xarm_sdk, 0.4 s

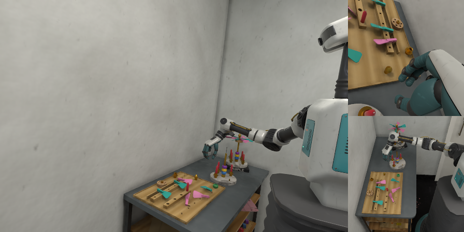R 444 -552 151, -2 6 -100, 81 58 2, 22, tips 15 28 124, 24 65 125, 6 66 125, -10 40 66, -21 39 59. Base. Camera 256 725 545, 34 -93 -12, -93 -35 9
arm.set_servo_cartesian([444.4, -552.4, 151.1, 178.8, -3.6, 125.8])
arm.set_gripper_position(199)
arm.move_thumb(15.3, 28.0, 124.0)
arm.move_index(24.0, 65.2, 125.3)
arm.move_middle(6.3, 65.7, 125.2)
arm.move_ring(-10.2, 40.1, 65.7)
arm.move_little(-21.2, 39.1, 59.4)
base.move(0.0, 0.0, 0.0)

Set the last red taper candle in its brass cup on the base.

arm.set_servo_cartesian([496.3, -465.1, 137.0, 179.2, -1.7, 124.0])
arm.set_gripper_position(198)
arm.move_thumb(15.4, 27.9, 124.0)
arm.move_index(24.0, 64.4, 125.1)
arm.move_middle(6.2, 65.1, 125.2)
arm.move_ring(-10.3, 40.0, 65.7)
arm.move_little(-20.8, 39.2, 59.4)
base.move(-0.1, 0.0, 0.0)
